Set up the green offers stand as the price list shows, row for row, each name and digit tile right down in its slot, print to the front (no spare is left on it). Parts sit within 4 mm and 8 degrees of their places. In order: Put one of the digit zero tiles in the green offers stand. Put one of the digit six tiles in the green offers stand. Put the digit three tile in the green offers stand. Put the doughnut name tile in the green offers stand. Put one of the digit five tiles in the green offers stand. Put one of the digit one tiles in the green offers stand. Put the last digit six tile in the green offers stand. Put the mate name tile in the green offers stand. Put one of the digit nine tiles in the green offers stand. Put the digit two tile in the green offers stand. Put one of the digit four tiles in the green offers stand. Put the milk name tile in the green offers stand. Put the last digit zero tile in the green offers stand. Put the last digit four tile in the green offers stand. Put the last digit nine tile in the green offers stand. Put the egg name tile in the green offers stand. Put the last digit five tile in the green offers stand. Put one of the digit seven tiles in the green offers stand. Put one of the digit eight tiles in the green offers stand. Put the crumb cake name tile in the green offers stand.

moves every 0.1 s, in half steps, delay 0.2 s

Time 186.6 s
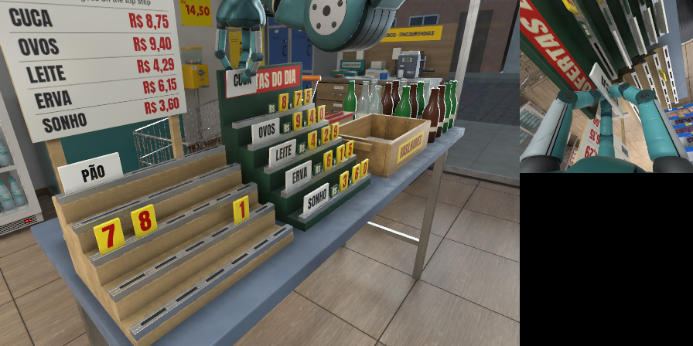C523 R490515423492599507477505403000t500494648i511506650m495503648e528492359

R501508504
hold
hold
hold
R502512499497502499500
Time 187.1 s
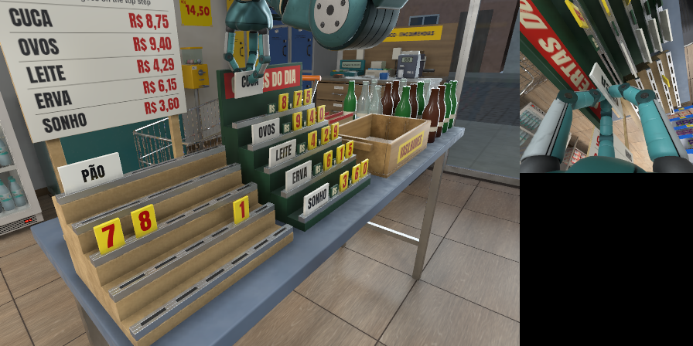C523 R492517427492599508477506403000t500494648i511506650m495503648e529492361

R502528499495502498500
R502540499495502498500
R501542497497502497500
R501536497
R500528500
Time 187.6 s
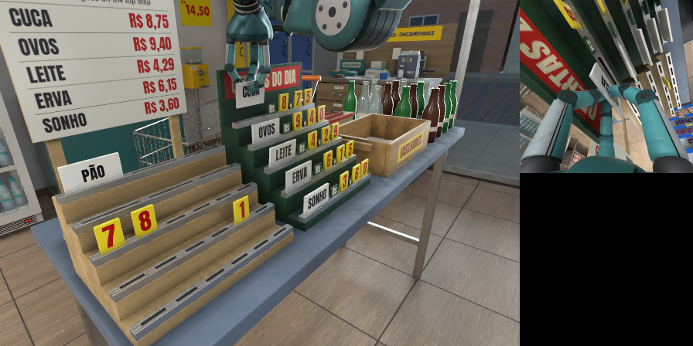C523 R493523427494600504476503403000t500494648i511506650m495503648e530493360

R500522500
R500514500
R500510500
R500510500
hold
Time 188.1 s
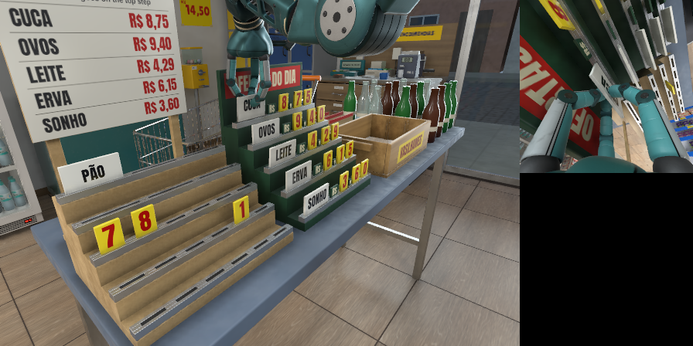C523 R493530427495600504476503403000t500494648i511506650m495503648e531494359

R500502500
hold
hold
R500504500
R500510500t500521485m528484473
R500510500t500514491i473484479m521488483
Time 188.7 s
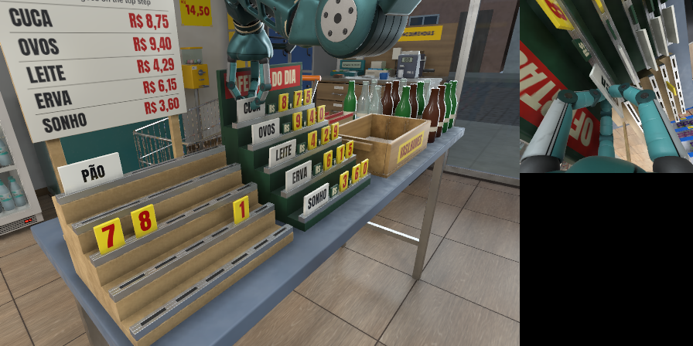C523 R493531427495600504476503403000t500494648i511506650m495503648e531494358

Rt500500499i490494494m504498497
Rt500489505i503502502m491505504
Rt500488505i505503502m489506505
Rt500488505i506503502m488507505
Rt500495501
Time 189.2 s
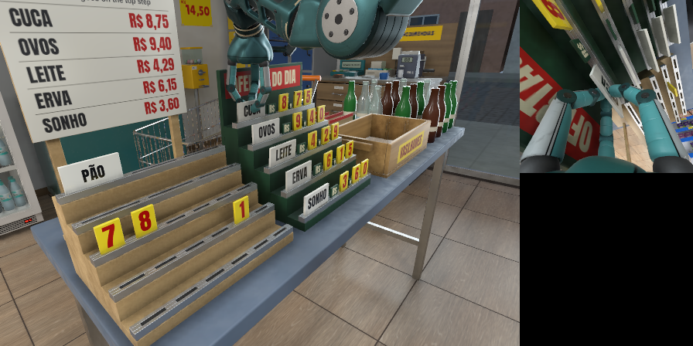C523 R493532427495600504476503403004t500491649i512507651m493504649e531495358

Rt500499500i502501500m498501500
R499498498
R499490498t500501500i499499500m502499499
R500480500
R499464496
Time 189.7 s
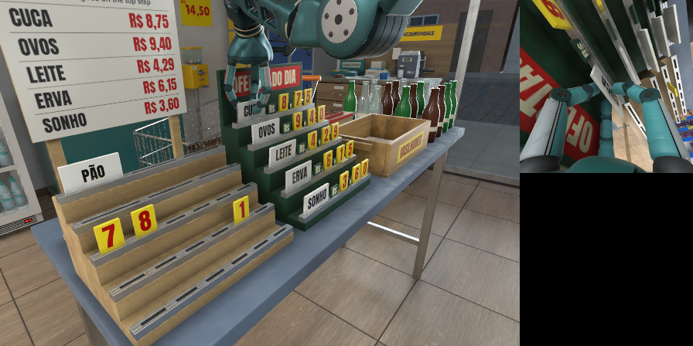C523 R493532427495600504476503403022t500481653i517510652m483510653e531495358

R496454489
R489460466501500502500
R483474438504500505500t500498500i503501500m498501500
R477488417506500504500t500492500i507504500m493504500
R473496405506500504500t500488500i511506500m490506500
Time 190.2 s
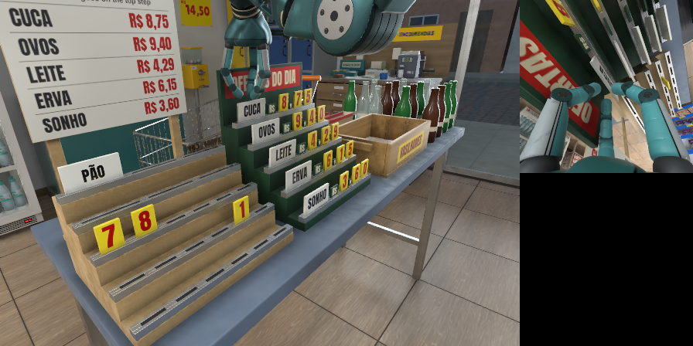C523 R492523423494600505476503403020t500481653i516509653m484509652e530494358

R472502402504500505500
R474504403505498507500
R473504405505498507500
R472506404504498505500
R475504409504500505500
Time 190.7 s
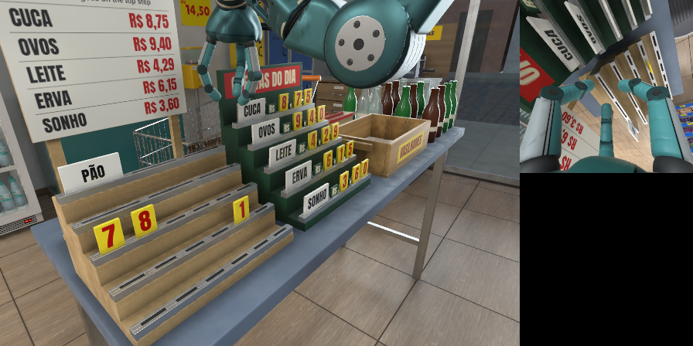C523 R485522398488599511476508403043t500469653i526515653m474515652e532503342

R477502417504500505500
R480502430503498503500
R485504448503498501500
R490502467501500502500
R495502481
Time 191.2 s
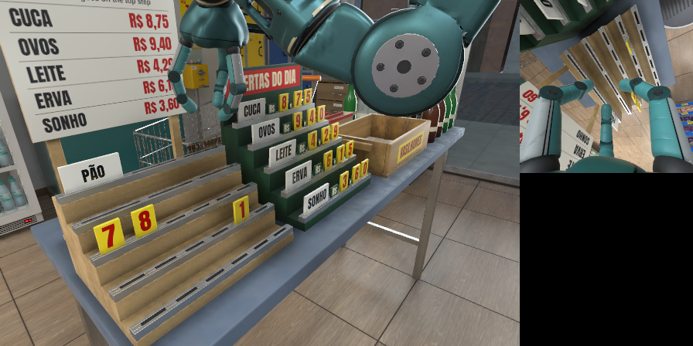C523 R479523376484597516476511404045t500469653i527515653m474515652e534507329

R498502490
hold
hold
hold
hold
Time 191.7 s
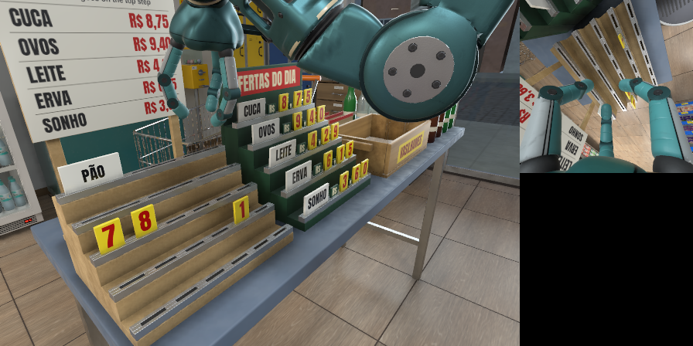C523 R477523369482597516476512404045t500469653i527515653m474515652e534507326

hold
hold
hold
hold
hold
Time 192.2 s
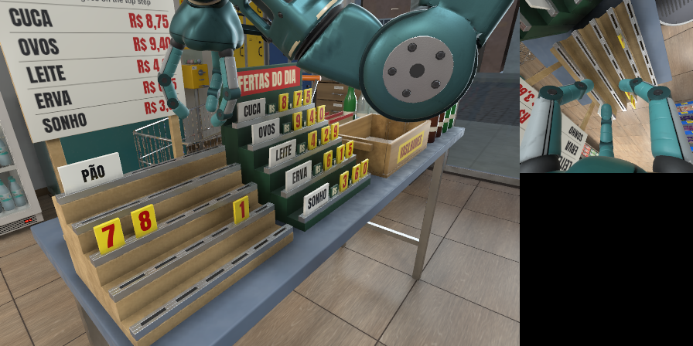C523 R477523369483597516476512404045t500469653i527515653m474515652e534507326

hold
hold
hold
hold
hold
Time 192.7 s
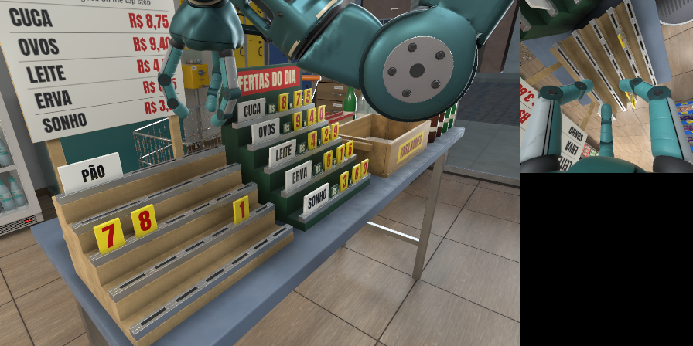C523 R477523369483597516476512404045t500469653i527515653m474515652e534507326

done
